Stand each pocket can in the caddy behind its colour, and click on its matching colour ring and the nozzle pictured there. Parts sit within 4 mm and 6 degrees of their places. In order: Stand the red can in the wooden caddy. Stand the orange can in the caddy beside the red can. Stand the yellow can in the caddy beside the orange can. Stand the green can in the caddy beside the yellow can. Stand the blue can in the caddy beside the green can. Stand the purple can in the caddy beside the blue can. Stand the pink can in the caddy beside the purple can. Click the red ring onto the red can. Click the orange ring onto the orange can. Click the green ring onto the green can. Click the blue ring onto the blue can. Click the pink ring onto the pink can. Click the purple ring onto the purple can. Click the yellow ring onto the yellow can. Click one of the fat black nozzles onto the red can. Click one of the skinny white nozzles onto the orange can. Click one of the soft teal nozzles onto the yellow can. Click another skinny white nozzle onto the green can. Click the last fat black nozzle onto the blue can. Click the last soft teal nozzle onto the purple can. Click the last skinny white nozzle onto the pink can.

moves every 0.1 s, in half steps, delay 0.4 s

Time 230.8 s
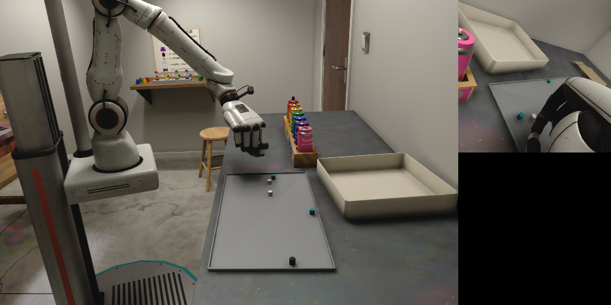C521 R516616534505600492555490417000t525551654i526580656m509564590r486560580l469559572e413489547

R547472591503464499500
R544474592503464499500
R546474593503462499500
R548474594503462499500
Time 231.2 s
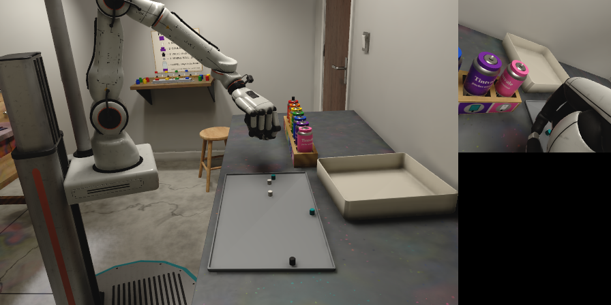C521 R525611552506600492571490431000t525551654i526580656m509564589r485561579l469559572e415489550

R548474594503464499500
R546474593503464499500
R547474596503466499500
R546476593503468499500
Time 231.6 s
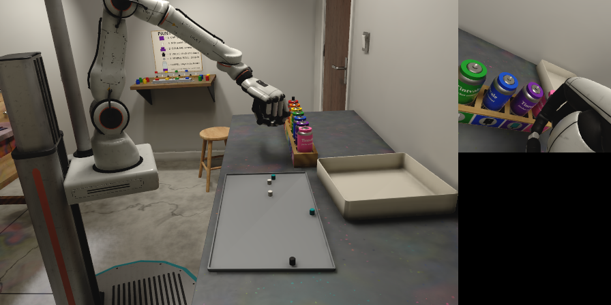C521 R537604575507600495589491455000t525551654i526580656m509564589r485561579l469559572e418490553

R546478593504470497500
R547480591504474497500
R548482594503480499500
R548486594503486499500
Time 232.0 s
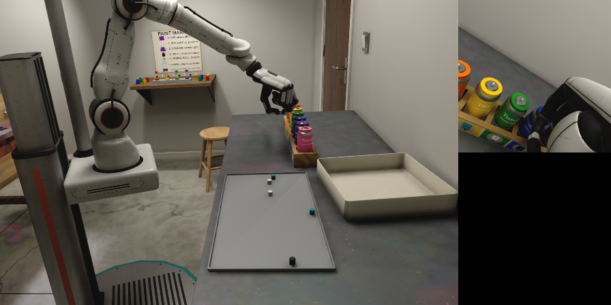C521 R546600593508600497597492476000t525551654i526580656m509564589r485561579l469559572e425493558

R545492586
R539500576
R526510552
R514516527502498496500
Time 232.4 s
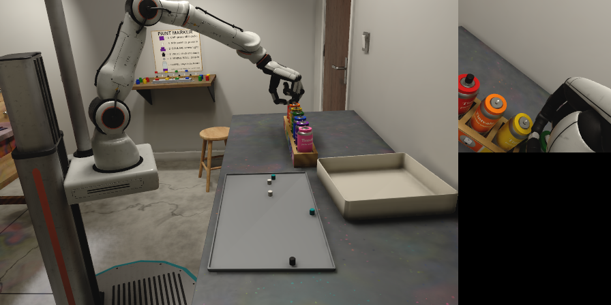C521 R557595617508600499600492498000t525551654i526580656m509564589r485561579l469559572e434498565

R507510508
hold
hold
hold
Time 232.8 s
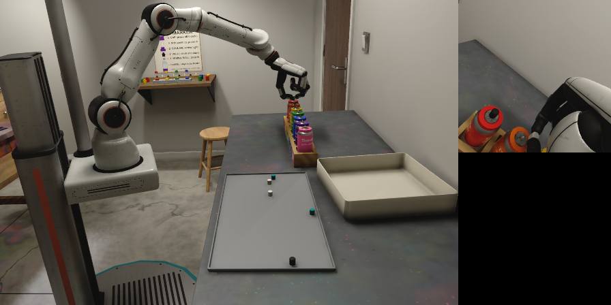C521 R565596633508600499600492501000t525551654i526580656m509564589r485561579l469559572e443506574

R498500495
R498502495
R497504496
R499506497
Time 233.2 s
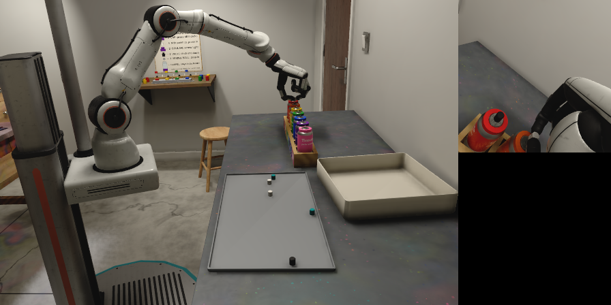C521 R566597635509600500600491501000t525551654i526580656m509564589r485561579l469559572e444507575

R499508497
R499510497
R497508496
R499506497
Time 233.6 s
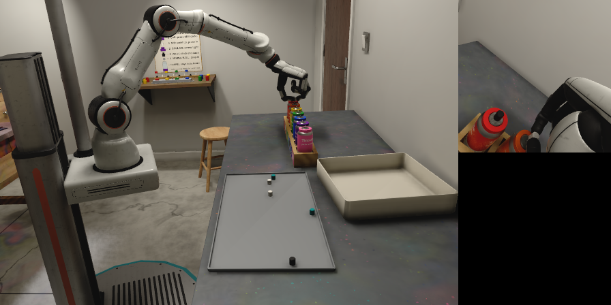C521 R566598635509600500600491501000t525551654i526580656m509564589r485561579l469559572e444507575

hold
hold
hold
R496502498t500503499i500497499
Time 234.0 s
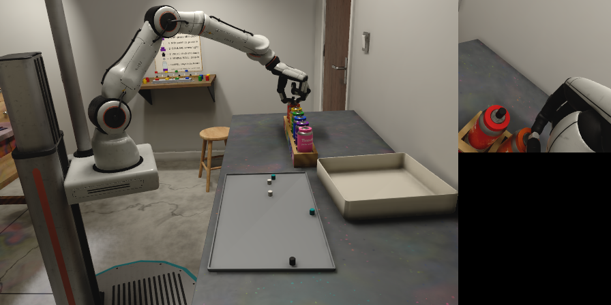C521 R566600635509600500600491501000t525551654i526580656m509564589r485561579l469559572e445508575

Rt500499500i500499500
Ri500501500
R499500497t500498500i500502500
R499496497t500498500i500502500
R499490497t500498500i499502500
R497480496
R496476498i499503500m500498507r500500504l500499502
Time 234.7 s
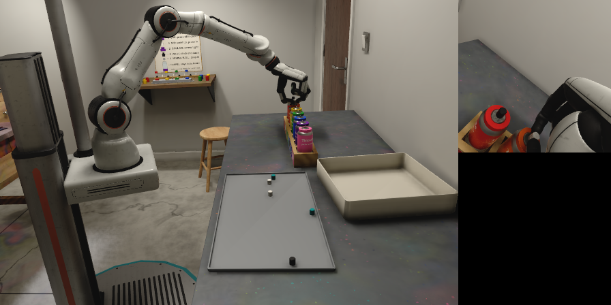C521 R566600635509600500600491501001t524550654i526580656m509564589r485561579l469559572e445508575

R496478498t500500501i500503500m500497510r500497508l501497508
R496486498m500499512r500498505l501498505
Rm500500508r500497508l502497505
Rm500502505r500498506l501498504
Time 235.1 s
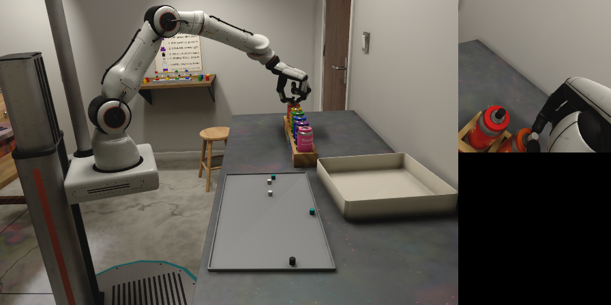C521 R566599634509600500600491501005t524547654i525583657m509564589r485561579l469559572e444507575

Rm500500503r500499506
Rm499500503r500500503l501500503
Rt500503500i500497500r500500502l500501503
Rt500505500i500495500
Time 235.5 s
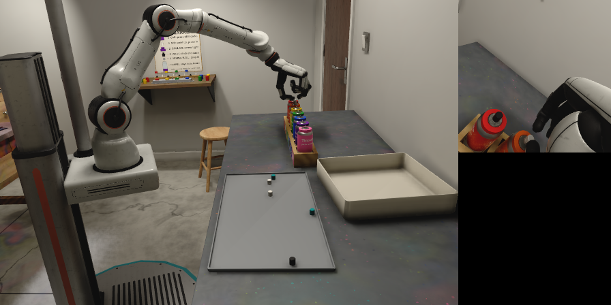C521 R566596635509600500600491501005t524547655i525586657m509561601r486559587l469556579e443507574

R500500496i500495500l500501501
Rt500504500i500495500
Rt500503500i501495500
Rt500503500i501494500
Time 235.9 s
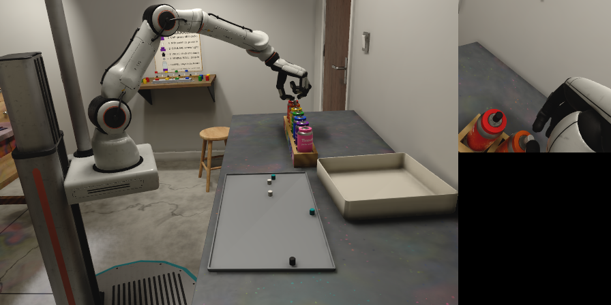C521 R566596635509600500600491501005t524547655i525586657m509561605r486557593l470554583e443507574

Rt500503500i501494500
R496502498t500504500i500495499
R496508498t500504500i500500499
R497518496t501503498i501495497
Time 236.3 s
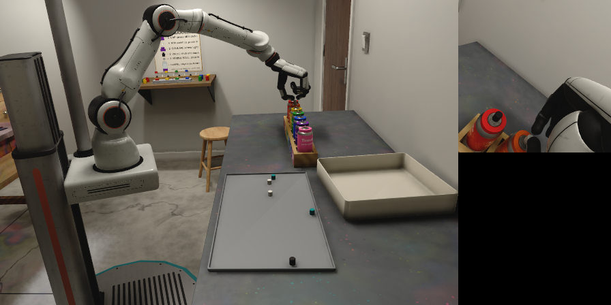C521 R566596634509600500600491501000t524553655i526580657m508561605r486557594l469555584e444507574

R497530496m500500498r500500498l501500499
R496538498m500500497r500500497l501500498
R495548497m500500497
R495552497
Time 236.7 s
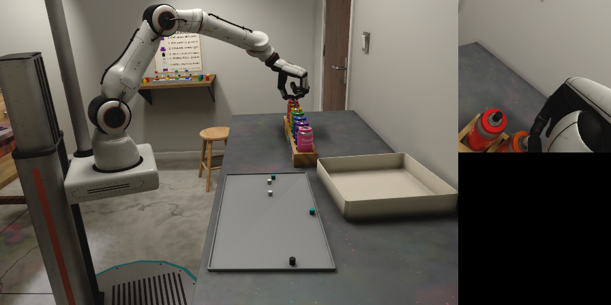C521 R566596634509600500600491501000t524557655i526576657m508561605r486557594l469555584e443507574

R493554497
hold
Ri500494500m500500499r500500499l500501499
hold
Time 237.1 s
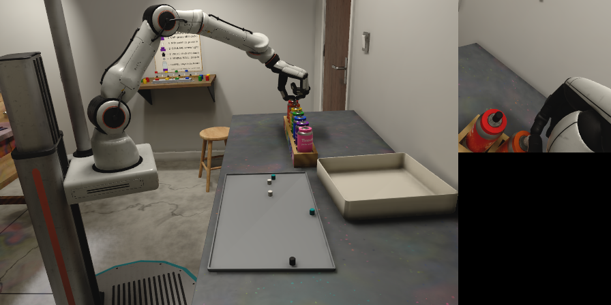C521 R567597634510599501599490501000t524557652i527577656m509562603r486557592l470555583e444507574

hold
R495550497t501502502
R495536497t501500502i501496500
R493520497t500495503i499503502m500500502r500500501l501499501
R495506497t500490503i498510502m500500503r500500503l500500502
R493494497t500488503i498512502m500500503l500500502
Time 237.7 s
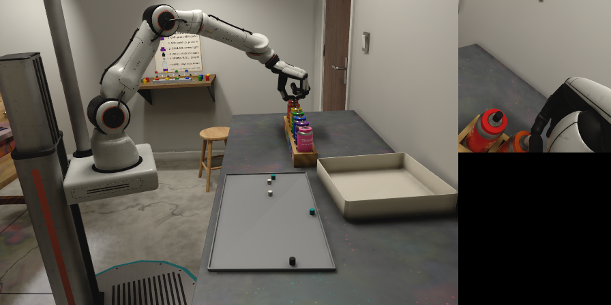C521 R567598634511599502599489501000t524557651i526577655m509562602r486557590l469556581e444507574

R493482488t500487504m500500502r500500502l500500502
R488476470t500490503r500500501
R481478442t500498501
R475484419t500501500
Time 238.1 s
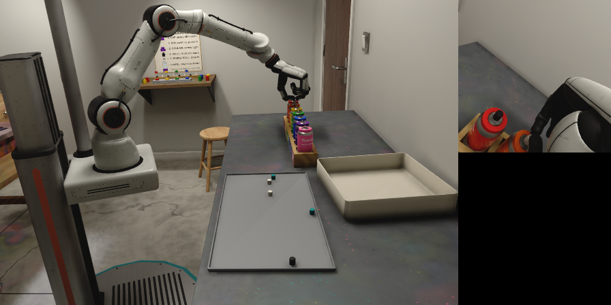C521 R566598634509600501600491501000t524555651i526580656m509562603r486557592l470556582e444507574

R469494403500506500500
R467500398500512500500
R465506392499514502500t500501500
R467508393499516502500
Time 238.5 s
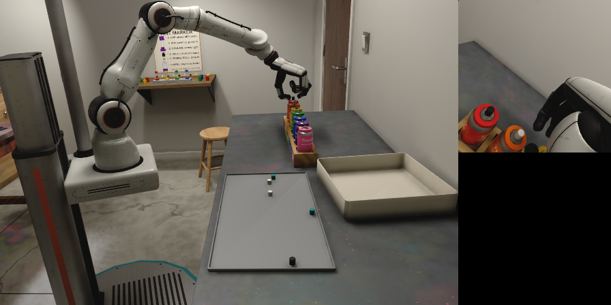C521 R564594628509600500600491501012t524542655i525589657m509562605r486557594l469556584e440503571

R467510393499520502500
R466512395499522502500
R466512395499522502500
R467512398497522501500
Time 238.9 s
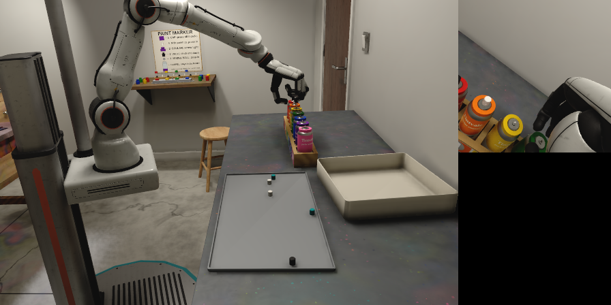C521 R557594607510600500599490495010t524544655i525589657m509562605r486557594l469556584e431496561

R468514396497522501500
R468516396497524501500
R468518396497524501500
R466520395497524501500
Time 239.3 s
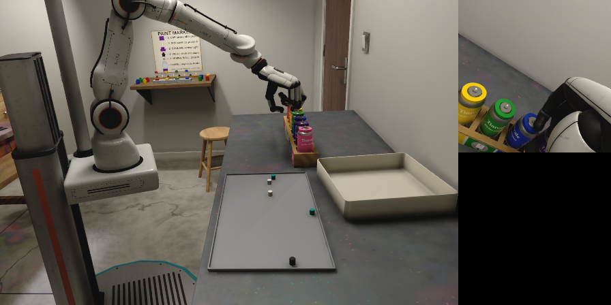C521 R551596587509600500598491481009t524545655i525589657m509562605r486557594l469556584e423492553

R468524396497522501500
R469528398497522501500
R470534401497520501500
R469540403497518501500
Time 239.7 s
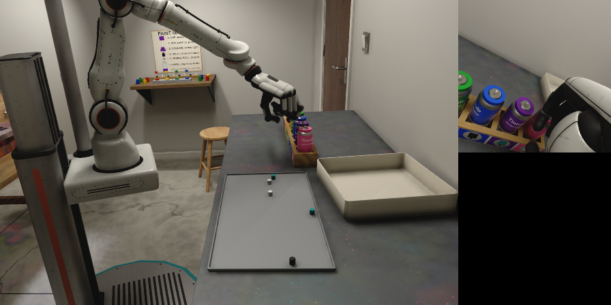C521 R544599565509600498593491466009t524545655i525589657m509562605r486557594l469556584e416490549

R472548407497516501500
R476556415498512499500
R479568432
R485570453
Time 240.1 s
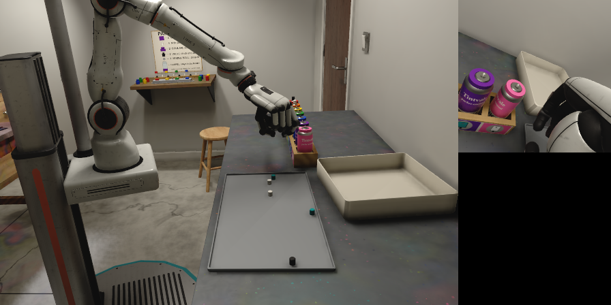C521 R537605543508600496587491451009t524545655i525589657m509562605r486557594l469556584e413489546

R492558474
R498538490
R499520497
hold
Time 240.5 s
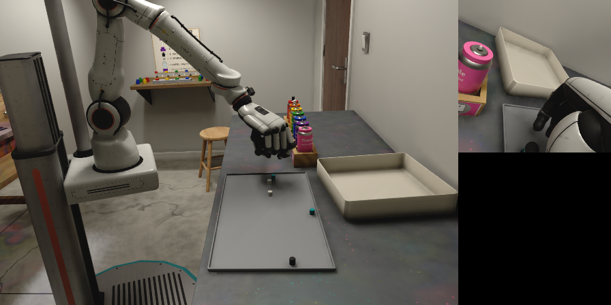C521 R530619522507600496581492443009t524545655i525589657m509562605r486557594l469556584e417490543

R500498500
hold
hold
hold
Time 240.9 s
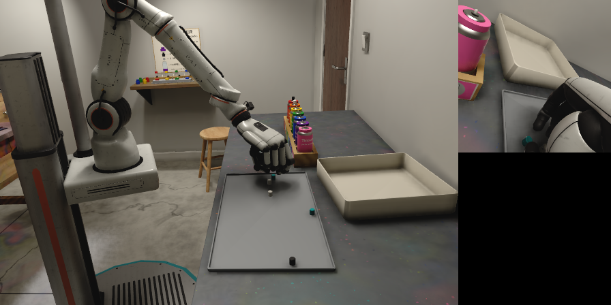C521 R529628518507600495581492443009t524545655i525589657m509562605r486557594l469556584e424491542

hold
R499500502
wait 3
R500510500
R500522500
